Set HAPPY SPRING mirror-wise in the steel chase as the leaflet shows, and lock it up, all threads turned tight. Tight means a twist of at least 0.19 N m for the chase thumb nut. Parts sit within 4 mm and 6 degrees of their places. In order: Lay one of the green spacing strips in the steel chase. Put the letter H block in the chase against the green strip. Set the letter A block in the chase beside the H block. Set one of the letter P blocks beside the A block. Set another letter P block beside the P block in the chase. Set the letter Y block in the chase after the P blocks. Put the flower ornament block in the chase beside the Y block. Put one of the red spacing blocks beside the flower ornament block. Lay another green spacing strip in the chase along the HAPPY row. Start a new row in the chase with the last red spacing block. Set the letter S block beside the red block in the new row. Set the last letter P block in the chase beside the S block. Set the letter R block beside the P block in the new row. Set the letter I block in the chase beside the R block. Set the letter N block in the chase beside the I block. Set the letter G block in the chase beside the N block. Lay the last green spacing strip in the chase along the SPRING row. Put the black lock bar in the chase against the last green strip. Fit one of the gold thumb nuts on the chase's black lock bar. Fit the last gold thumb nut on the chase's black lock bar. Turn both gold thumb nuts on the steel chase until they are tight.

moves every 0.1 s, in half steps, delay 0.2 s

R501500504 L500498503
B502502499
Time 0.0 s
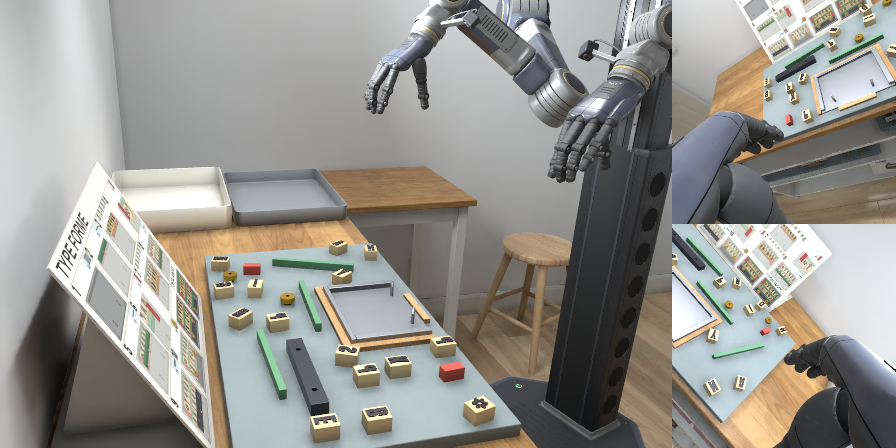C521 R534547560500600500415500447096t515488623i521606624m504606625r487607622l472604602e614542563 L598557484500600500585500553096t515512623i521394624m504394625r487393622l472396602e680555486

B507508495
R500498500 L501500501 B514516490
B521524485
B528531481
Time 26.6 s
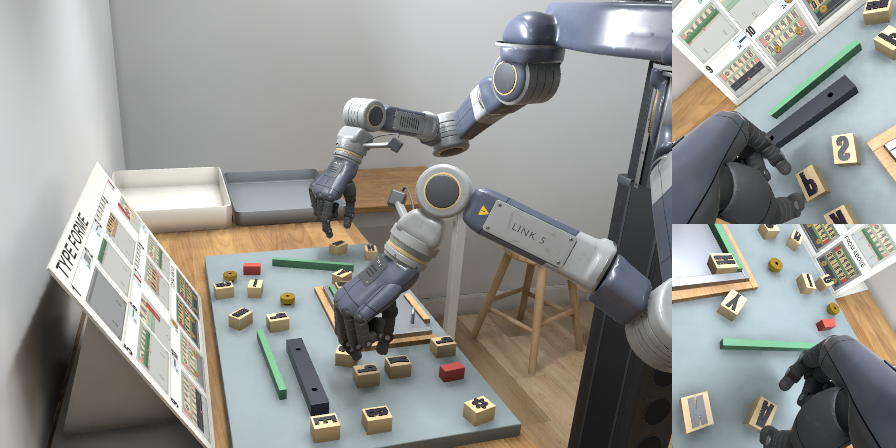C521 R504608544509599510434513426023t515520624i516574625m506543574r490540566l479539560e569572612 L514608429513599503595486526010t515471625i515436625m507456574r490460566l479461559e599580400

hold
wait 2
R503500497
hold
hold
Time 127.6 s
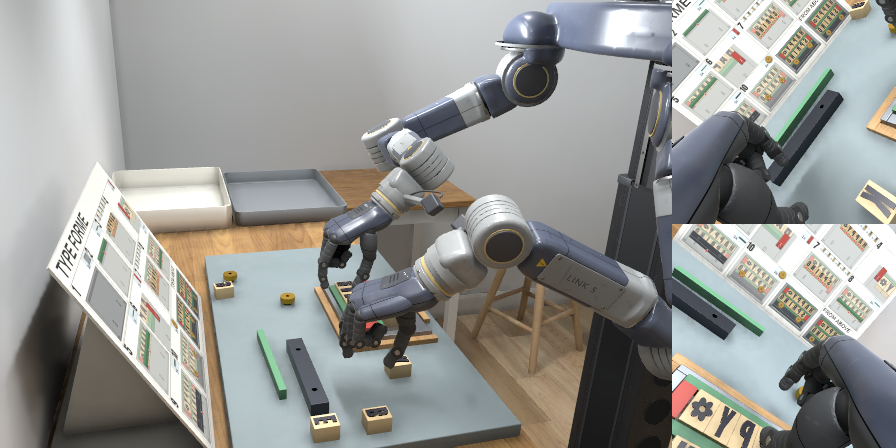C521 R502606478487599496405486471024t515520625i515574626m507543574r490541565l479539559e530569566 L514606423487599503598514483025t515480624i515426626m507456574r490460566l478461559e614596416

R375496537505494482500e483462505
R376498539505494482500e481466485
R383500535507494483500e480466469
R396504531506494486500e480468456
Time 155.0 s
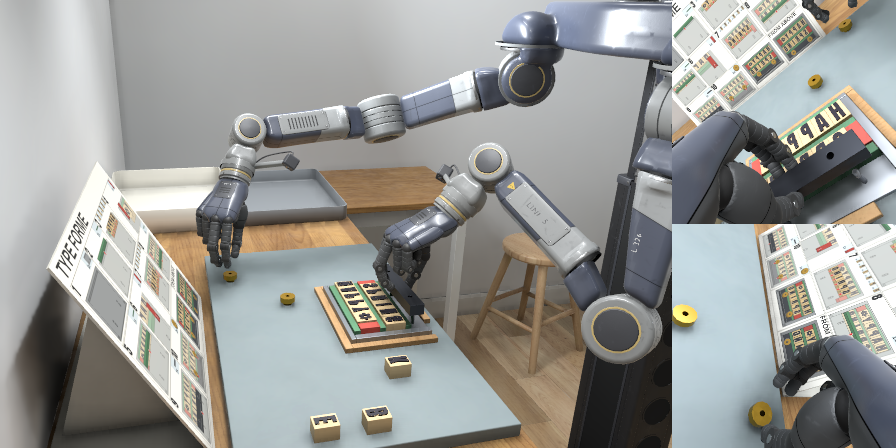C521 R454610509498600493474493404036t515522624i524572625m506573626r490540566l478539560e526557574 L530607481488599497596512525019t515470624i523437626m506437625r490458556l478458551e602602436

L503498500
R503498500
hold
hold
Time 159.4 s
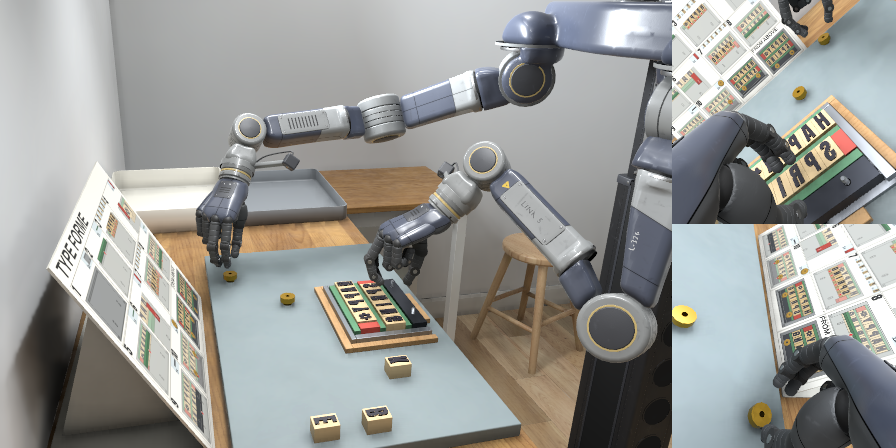C521 R454610508498600493474493404036t515522624i524572625m506573626r490540566l478539560e526557574 L525606483489599499599511511035t515478624i524429626m507428625r490459563l478460556e599600434

L389500508500568497500
L392500511501568499500r500501501
L400504509501560499500l500501501
L415510507500552500500
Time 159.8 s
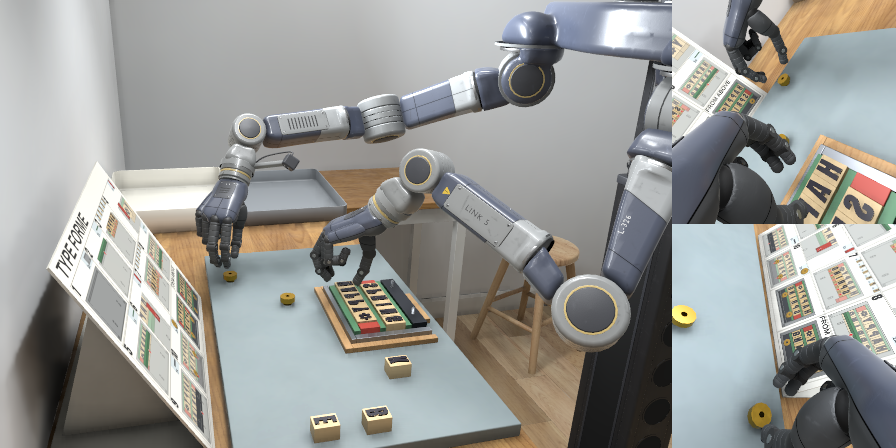C521 R454610508498600494474493404036t515522624i524572625m506573626r490540566l478539560e526557574 L503607485493600502593507465035t515478624i524429626m507428625r490459565l479460559e583589425

L440512505501538501500
L464510502503522503500
L486506499
L499502499500502503500
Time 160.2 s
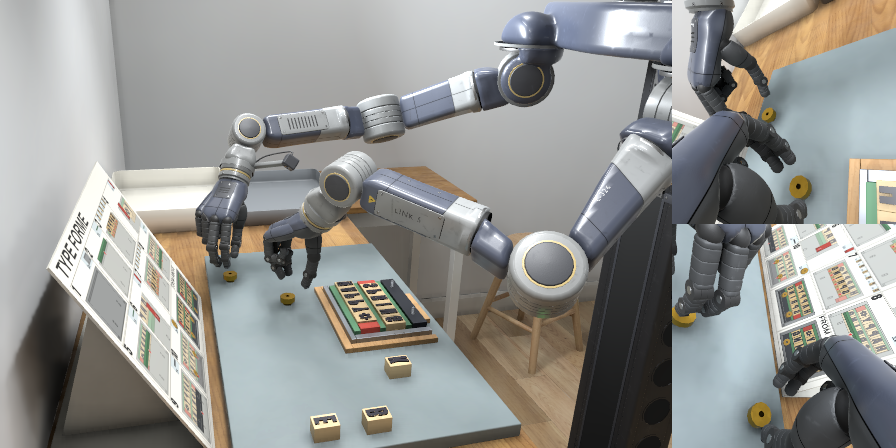C521 R453610508498600493474493404036t515522624i524572625m506573626r490540566l478539560e526557574 L484609487496600504573506432035t515478624i524429626m507428625r490460566l478461560e568576425

R504498499
hold
Lt500501500i500499500m500499500
L501510499
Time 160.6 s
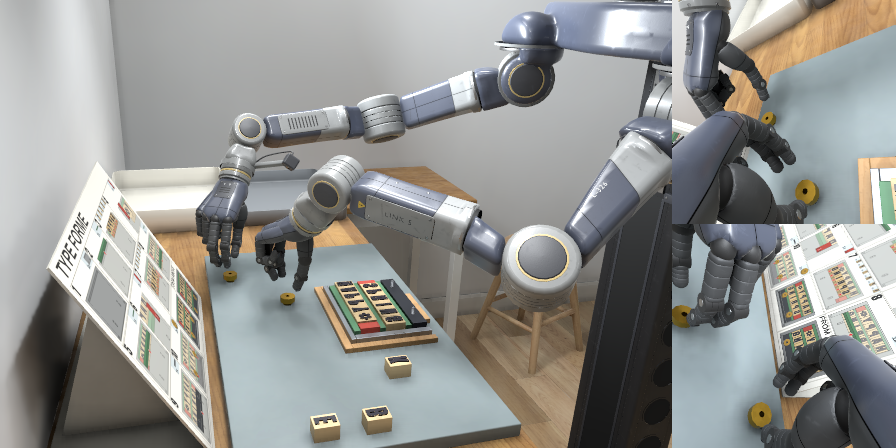C521 R454610508498600493474493404036t515522624i524572625m506573626r490540566l478539560e526557575 L482610487495600505570507429035t515478624i524429626m507428625r490460566l478461560e567576426

L501520499
L504528499
L503528497
L501524499
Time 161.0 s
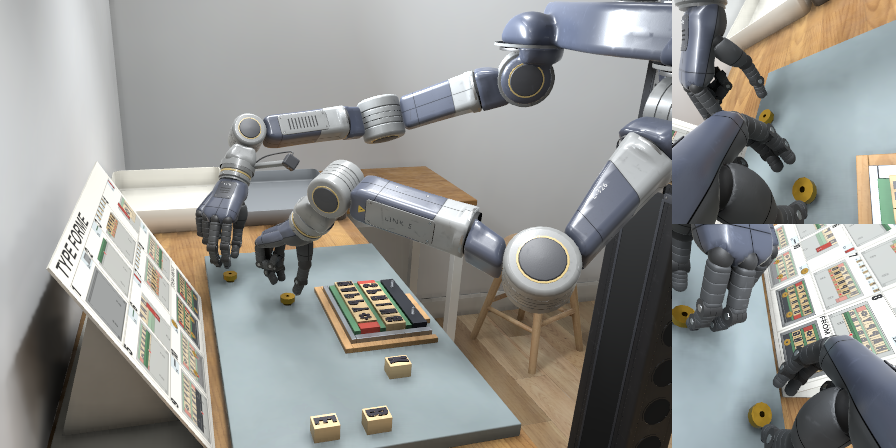C521 R454610508498600493474493404036t515522624i524572625m506573626r490540566l478539560e526557575 L482612487495600505570507429036t515479624i524428626m507428625r490460566l478461560e568577427

L503516500
L503508500
L501504499
hold
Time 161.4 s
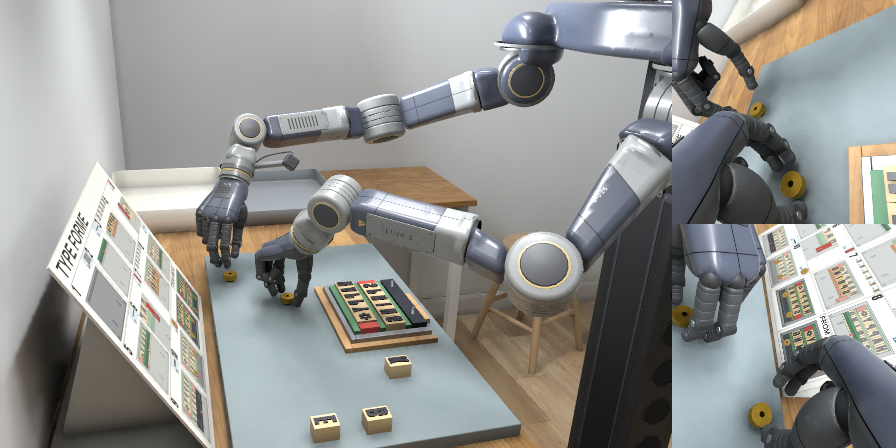C521 R454610508498600493474493404036t515522624i524572625m506573626r490540566l478539560e526557575 L482617487495600505570507429036t515479624i524428626m507427625r490460566l478461560e569579427

hold
Lt500496500i500506500m500505500
Lt500495500
Lt500495500i500507500m500505500
Lt500496500i500507500m500506500
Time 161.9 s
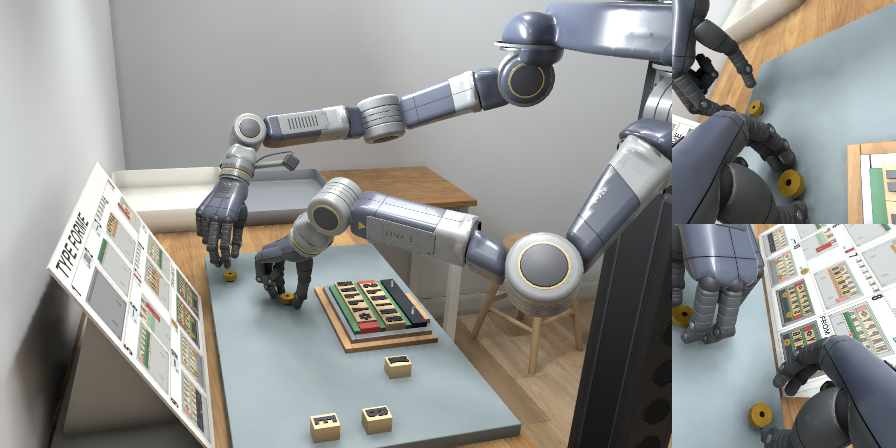C521 R454610508498600493474493404036t515522624i524572625m506573626r490540566l478539560e526557574 L482618487495600505570507429035t515478624i524429626m507428625r490460566l478461560e569579428

Lt500496500i500507500m500505500
Lt500496500i500507500m500506500
Lt500501500i500502499m500506500
Lt500501500m500506500
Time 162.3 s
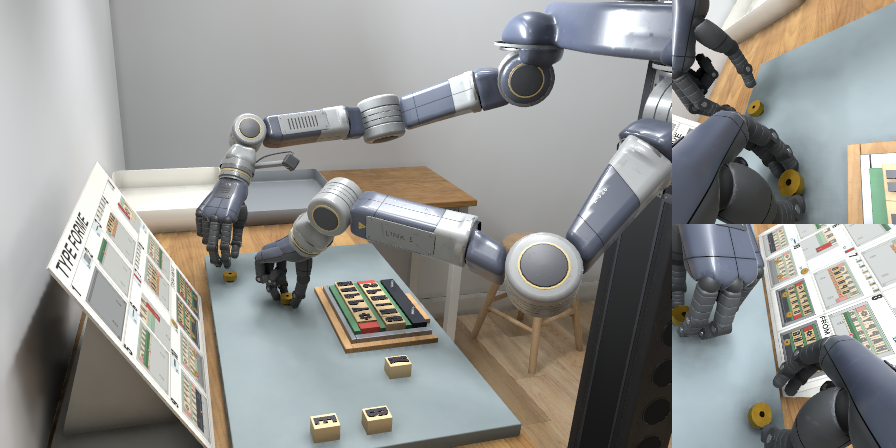C521 R454610508498600493474493404036t515522624i524572625m506573626r490540566l478539560e526557574 L482618487495600505570507429022t515473624i524437626m507436626r490460566l478461560e569579428

Lt501495499i499505499m500501499
Lt501487497i499508498m499502498r500500499l501499498
L504498499t502483496i499509498m499503497r500500497
L504488499m500505498l501499497
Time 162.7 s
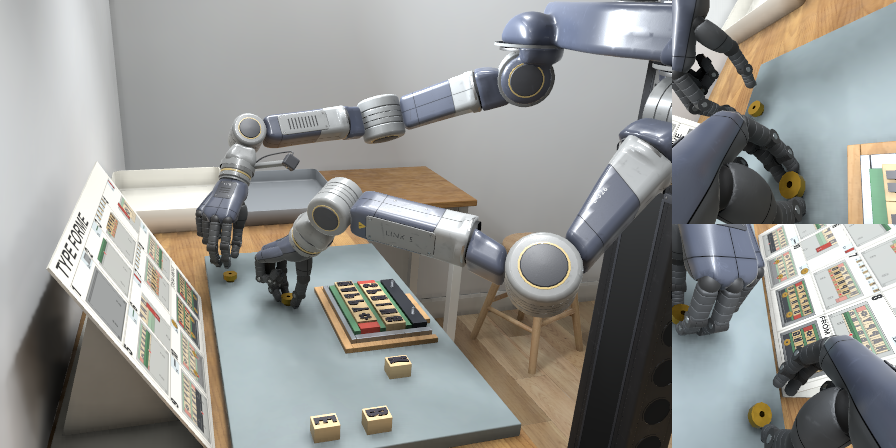C521 R454610508498600493474493404036t515522624i524572625m506573626r490540566l478539560e526557575 L482618487495600505570507429020t515475625i524439625m507441626r490460566l478461560e569579428

L504476499r500500497
L509460498500496500500t502487496r500500497l501500498e494486487
L522450494500488500500i497509497l500500498
L549460483499470499500t502487497r500500497l500500498
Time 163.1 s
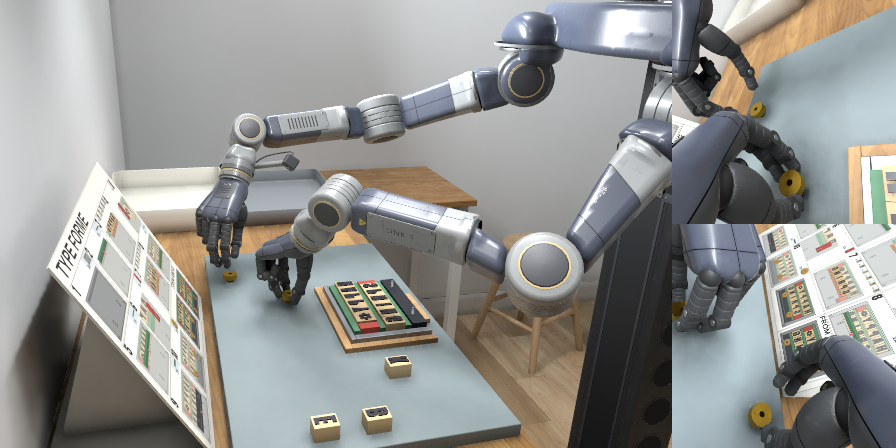C521 R454610508498600493474493404036t515522624i524572625m506573626r490540566l478539560e526557574 L482617487495600505570507429017t514472624i525440626m506440625r490460563l479460557e569578427

L578478476499450499500t502486497i497510497m499505498l500500498
L601490468500434500500t502484496i498511497r500499497l500499498
L617496462500424500500t503482495i498512496m499506497l500499498
L622498462500420500500t503481494r500499498l500499498
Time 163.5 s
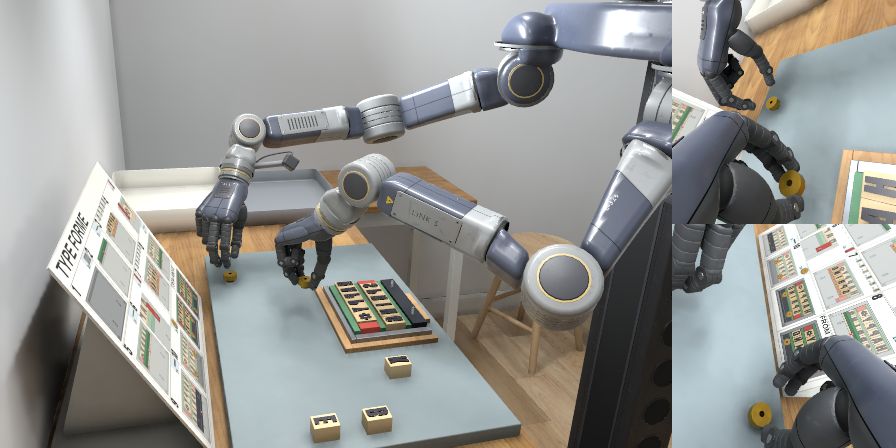C521 R454610508498600493474493404036t515522624i524572625m506573626r490540566l478539560e526557575 L492608484494600503584506447017t514472624i524440626m507440625r490460560l479460554e575582422

L619500462499420499500r500499498l500499498
L612500463499424499500
L602500467499432499500
L576502474497450497500t503482495r500498499
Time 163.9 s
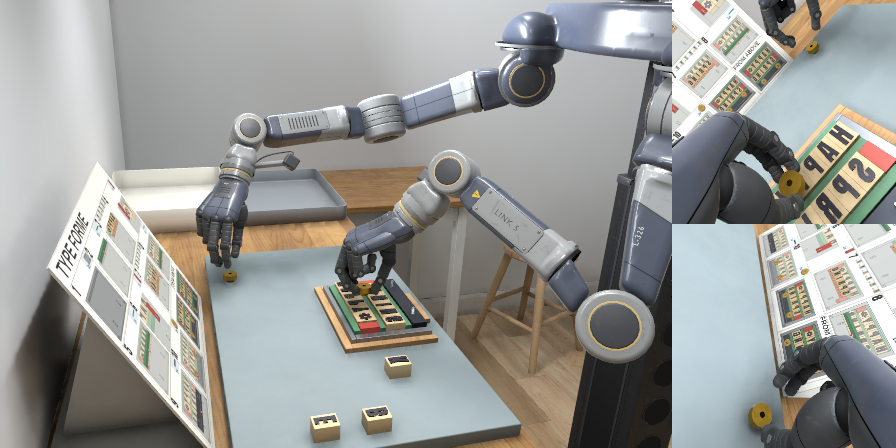C521 R454610508498600493474493404036t515522624i524572625m506573626r490540566l478539560e526557574 L517608476493600500600507502017t514472624i524440626m506441625r490459557l478459552e596597427

L548502484497468497500e518506514
L523502493e503500503
L509502498499496499500e496500498
Lt502487497i498510497m500503499
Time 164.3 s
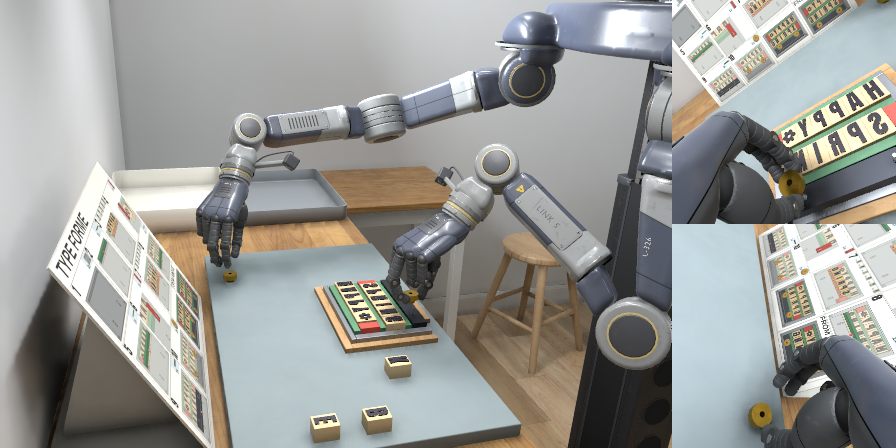C521 R454610508498600493474493404036t515522624i524572625m506573626r490540566l478539560e526557574 L533607470493600498592507538017t514472624i524440626m506441625r490457556l478458551e606602435

hold
R503500500
R503508500 L501504499
R503518500 L502508496503500500500
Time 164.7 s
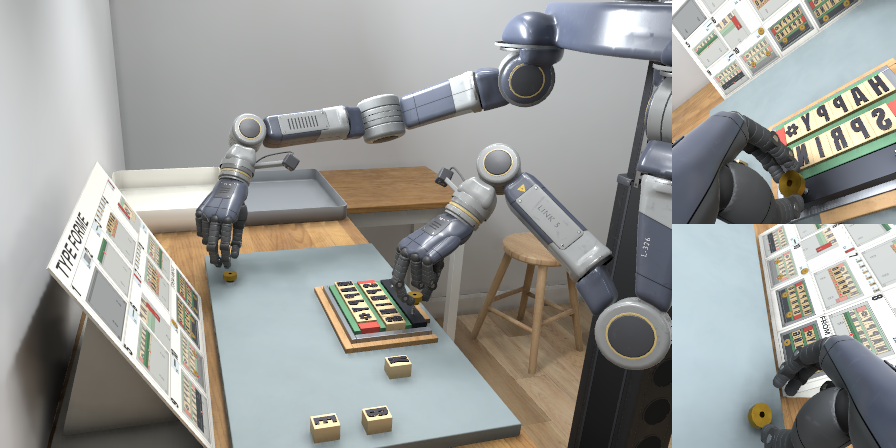C521 R454610508498600493474493404036t515522624i524572625m506573626r490540566l478539560e526557574 L534608470494600497591507542017t514472625i524440626m506440625r490457556l478458551e606602435

R503526500 L502508496
R503528497 L503506500
R503522497 L503504500
R503516500 L501504499
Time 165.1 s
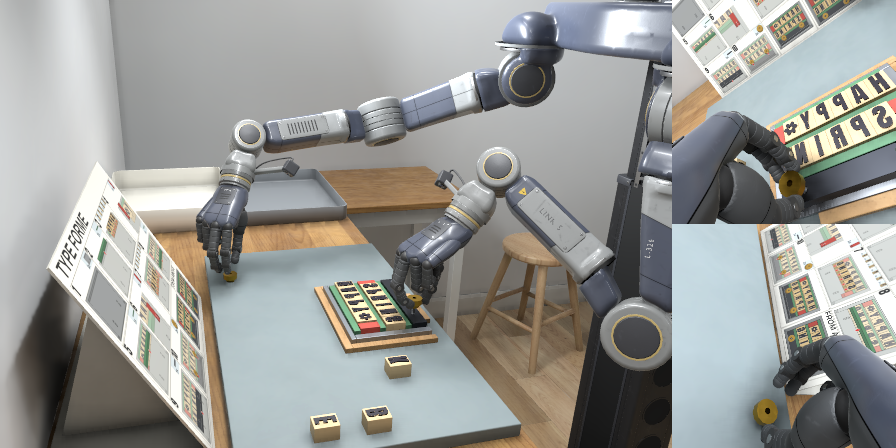C521 R454614509498600493474493404036t515522624i524572625m506573626r490540566l478539560e527559573 L534609469494600498591506542017t514472625i524440626m506440625r490457556l478458551e609603436

R503510500 L501506499
L503506500
hold
R503498500
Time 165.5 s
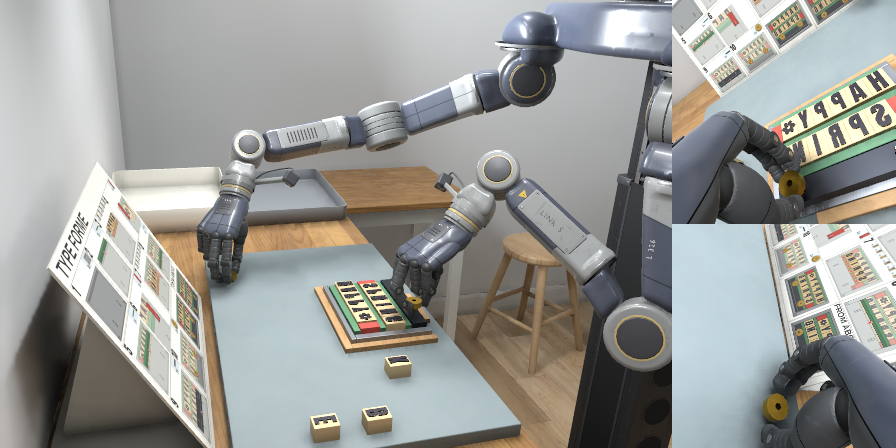C521 R454618508498600493474493404036t515522624i524572625m506573626r490540566l478539560e527560572 L534610470494600498591507542017t514472625i524440626m506440625r490457556l478458551e610603436

L501500499
hold
Rt500505500i500496500m500495500
hold
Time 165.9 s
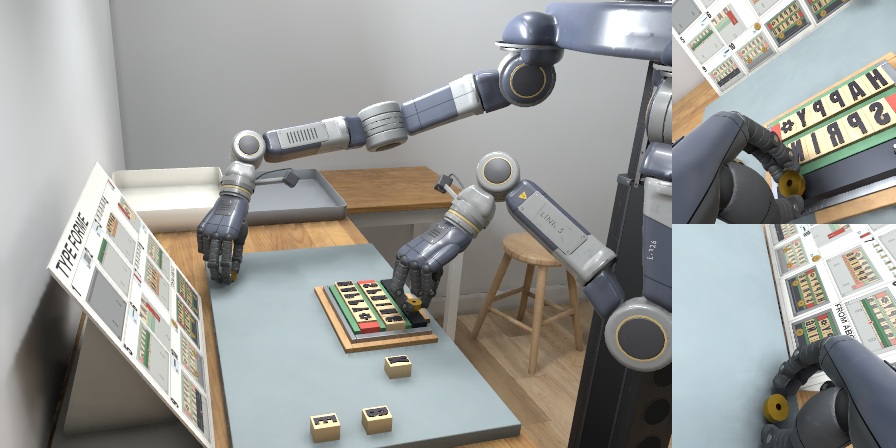C521 R454618508498600493474493404036t515522624i524572625m506573626r490540566l478539560e527560572 L534611470494600498591507542017t514472625i524440626m506440625r490457556l478458551e610604436

Rt500505500i500496500m500494500
Rt500504500i500496500m500494500
Rt500504500i500496500m500494500
Rt500504500i500496500m500494500
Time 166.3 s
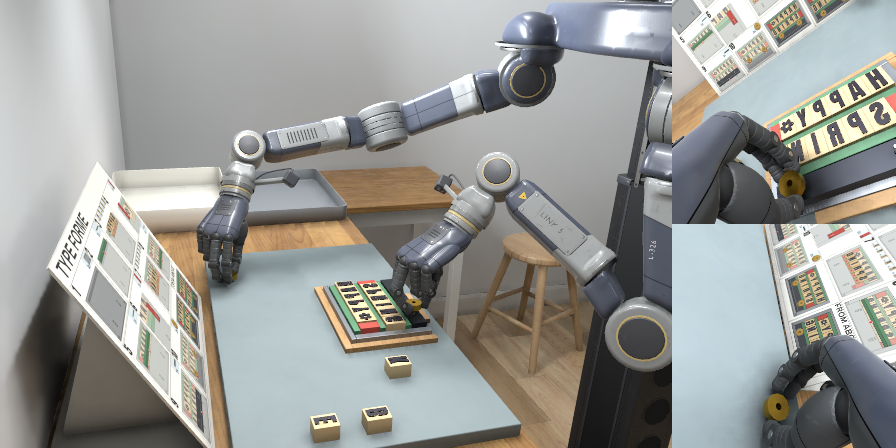C521 R454618508498600493474493404027t515526624i524569625m506568626r490540566l478539560e527560572 L534611470494600498591507542017t514472625i524440626m506440625r490457556l478458551e610604437

Rt500501500i500496500m500494500
Rt500499500i500495500m500499499
Rt500505499i500499500m500497499
Rt501513497i499498499m500495498r500501498l501501498
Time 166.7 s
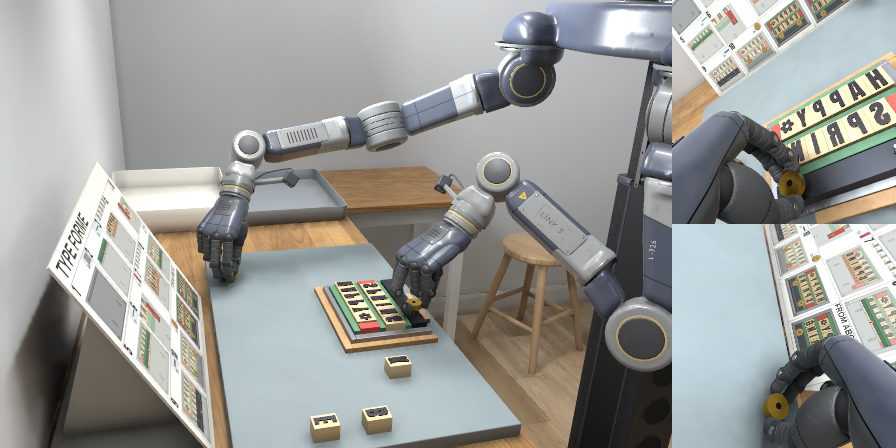C521 R454618508498600493474493404020t515528625i524565625m507562626r490540566l478539560e527560572 L534611470494600498591507542017t514472625i524440626m506440625r490457556l478458551e610604437

Rt502518495i499496498m499493497r500500497
Rt501513496m499494497r500500497l501500497
Rt501512497i499493498m499492497r500500497l501500497
R503488500r500500497
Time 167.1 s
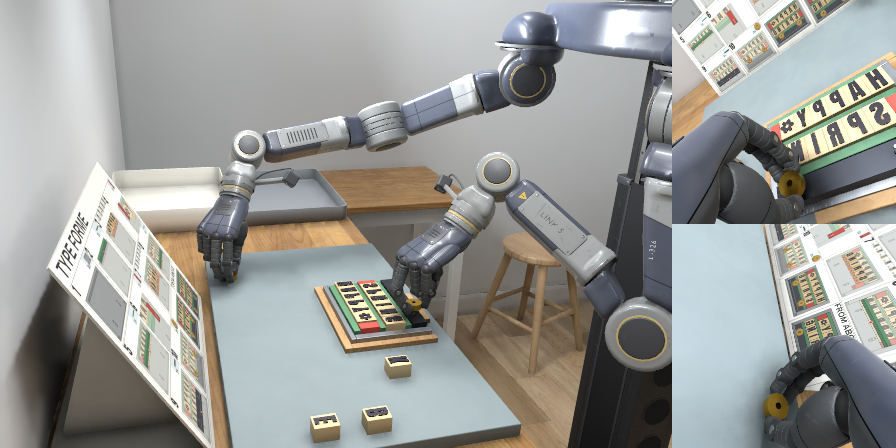C521 R454618508498600494474493404018t515530624i524564625m507562626r490540565l479539558e527560572 L534611470494600498591507542017t514472625i524440626m506440625r490457556l478458551e610604436

R504476499499498499500m500493497r500500497l500500498
R509460498500494500500r500500497l500500498e493478507
R519450497500488500500e491474511
R537458493500470500500t501513496m500495498r500501497l500501498
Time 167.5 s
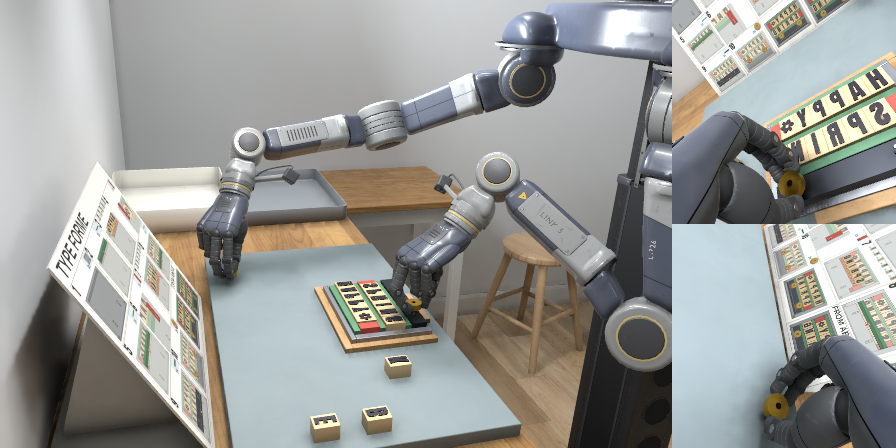C521 R454616508498600493474493404017t515530624i524564625m506560626r490540561l479539555e527560572 L534611470494600498591507542017t514472625i524440626m506440625r490457556l478458551e610604436

R560474489500452500500
R580488484500436500500t501514496m500494498r500501498l500501498
R593496481500424500500t501516495i499493498m500493497r500501498 Lt503486496m500502499
R600498480500418500500t501517495i499492498m500492497l500501499e491496475
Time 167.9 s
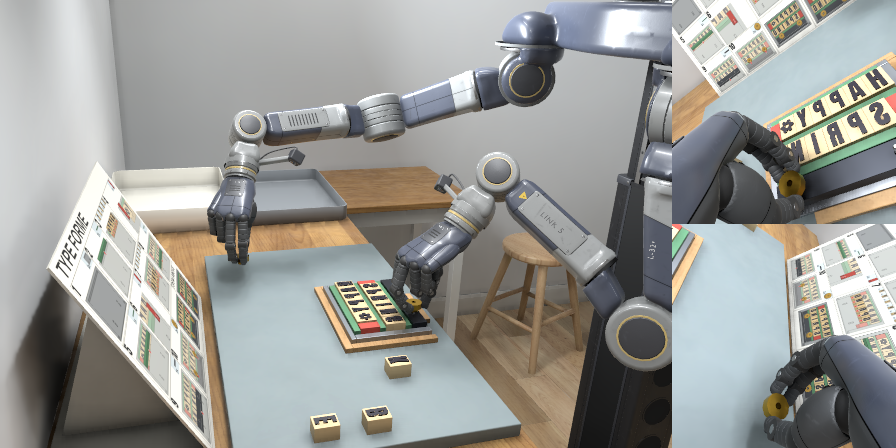C521 R461608507500600493496493400017t515530624i524564625m506561625r490541558l479540553e526556574 L534611470494600498591507542017t514472625i524440626m506440625r490457556l478458551e611603437

R600498480500418500500t501518495r499501499l500501499e490492474
R600498480501420499500r499502499e490494468
R600498480501418499500m500491496e492498464
R600498480500418497500e492498461
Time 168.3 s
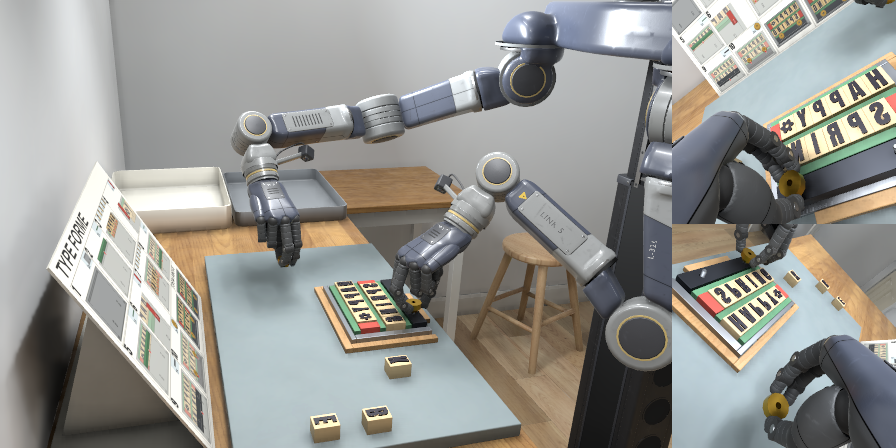C521 R479607504502600493546493411017t515530624i524564625m506561626r490541556l478541552e525556571 L534611470494600498591506542017t514472624i524440627m506440625r490457556l478458551e611603437

R602500478500418497500e494498460
R602500478500418500500e492500456 Li498511496
R600500480500420500500e494496457
R592498482501426499500e488476457
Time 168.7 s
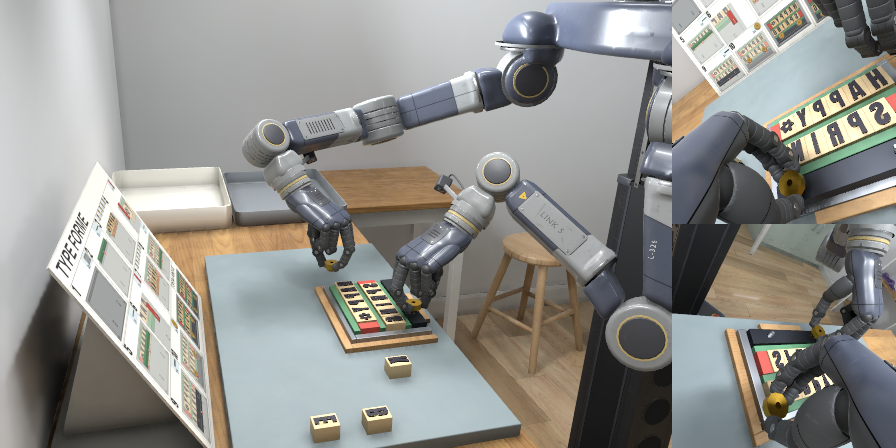C521 R503607499506600497592493461017t514530624i524564625m507561626r490543556l478542551e524556564 L534611470494600498591506542017t514472624i524440627m506440625r490457556l478458551e611603437

R582498483501434499500e485458460
R562500488501450499500e488458465
R537500493500470500500e491468475
R517500498499488499500e495484486
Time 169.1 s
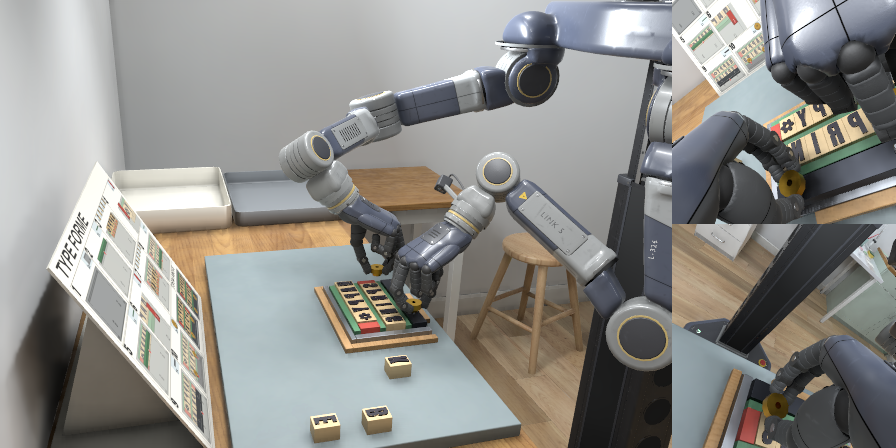C521 R523607495507600500599493516017t514530624i524564625m507561626r490543556l478542551e521551556 L534611469494600498591507542017t514472624i525440626m506440625r490457556l478458551e611603437

Rt503517494i498491497m499491496
R503498500500500500500
R503498500
hold
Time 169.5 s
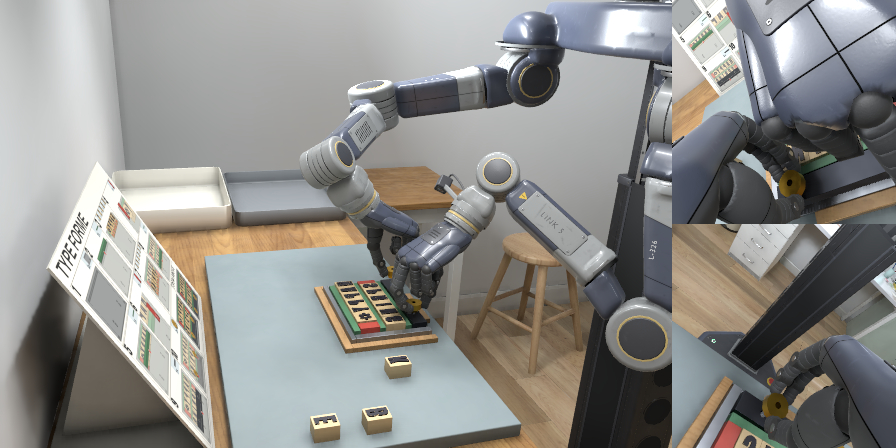C521 R528607494507600501595493529017t515530624i524564625m507561626r490543556l478542551e520547553 L534611469494600498591507542017t514472624i525440626m506440625r490457556l478458551e610604436

hold
hold
R501500501
hold
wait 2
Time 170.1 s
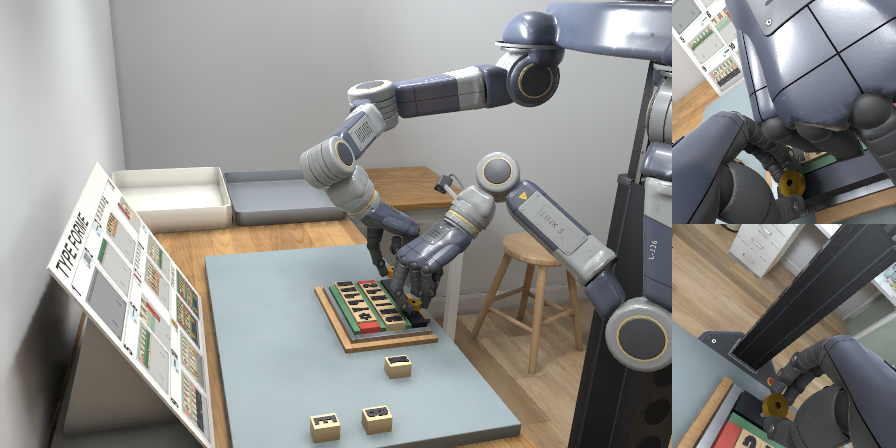C521 R528607494507600501595493529017t515530624i523564625m507561625r490543556l478542551e520547553 L534611469494600498591507542017t514472624i525440626m506440625r490457556l478458551e610603436

R501504499
R502506496503500500500
R503506497 Lt503485496i497512496
R503504500
R501504501
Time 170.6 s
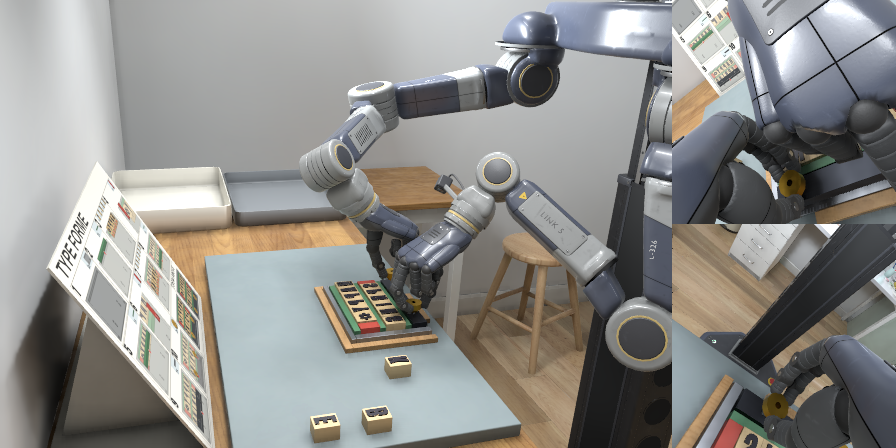C521 R528609494507600503595493529017t515530624i523564625m507561625r490543556l478542551e520547552 L534611469494600498591507542017t514472624i525440626m506440625r490457556l478458551e610604436

R501504501t501518495i499491497m499492497
R501506499
R501506499
Rt501515496i499493498m500493498 Lt502484496
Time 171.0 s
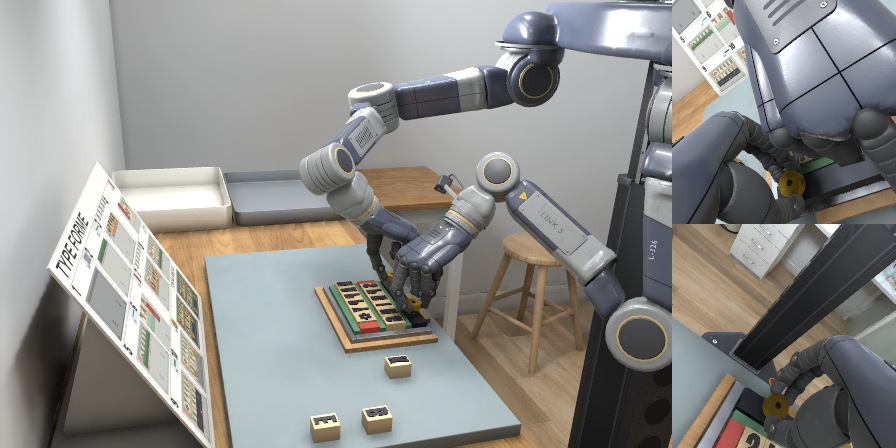C521 R528610494507600503595493529017t515530624i523563625m506561625r490543556l478542551e521548552 L534611469494600498591507542017t514472624i524440626m506440625r490457556l478458551e610603436

Rt501512496i499494498m500494498 Lm501503499
Li497513495
Lt503483495
hold
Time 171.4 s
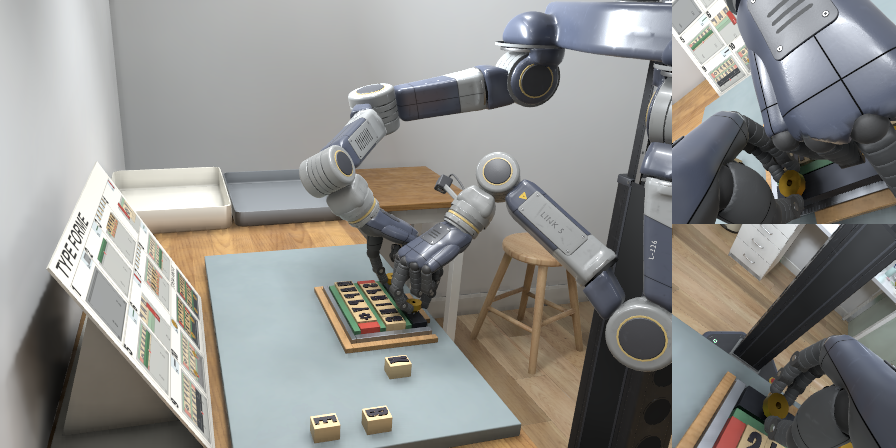C521 R528611494507600503595493529017t515530624i524564625m506561626r490543556l478542551e521548552 L534611469494600498591507542017t514472624i524440626m506440625r490457556l478458551e610603436

Le490494480
Le475484460
Le466478450
Le462476448
